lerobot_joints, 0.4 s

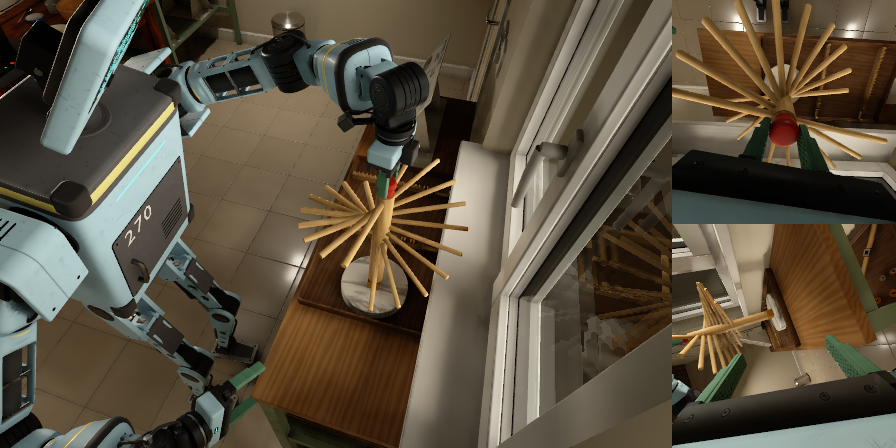R joints 4 41 4 115 -83 60 31, 404 -249 958, 42 83 -37, -17 -33 -93, 110. L joints 123 10 -92 48 104 -105 -152, 580 111 1230, 0 0 -100, 21 98 0, 36. Torso joints 496. Base. Camera 642 -460 1815, -17 60 -78, 96 27 -1
{"right_j1.pos": 4.3, "right_j2.pos": 40.9, "right_j3.pos": 4.4, "right_j4.pos": 115.2, "right_j5.pos": -83.0, "right_j6.pos": 59.8, "right_j7.pos": 31.1, "right_grip.pos": 100, "left_j1.pos": 123.4, "left_j2.pos": 9.7, "left_j3.pos": -91.9, "left_j4.pos": 48.3, "left_j5.pos": 104.2, "left_j6.pos": -104.5, "left_j7.pos": -152.0, "left_grip.pos": 33, "t1.pos": 495.7, "forward.pos": 0.0, "left.pos": 0.0, "turn_left.pos": 0.0}

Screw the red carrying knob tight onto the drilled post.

{"right_j1.pos": 4.4, "right_j2.pos": 40.9, "right_j3.pos": 4.4, "right_j4.pos": 115.3, "right_j5.pos": -83.0, "right_j6.pos": 59.8, "right_j7.pos": 31.1, "right_grip.pos": 100, "left_j1.pos": 123.4, "left_j2.pos": 9.8, "left_j3.pos": -91.9, "left_j4.pos": 48.6, "left_j5.pos": 104.2, "left_j6.pos": -104.5, "left_j7.pos": -149.7, "left_grip.pos": 64, "t1.pos": 495.6, "forward.pos": 0.0, "left.pos": 0.1, "turn_left.pos": 0.0}
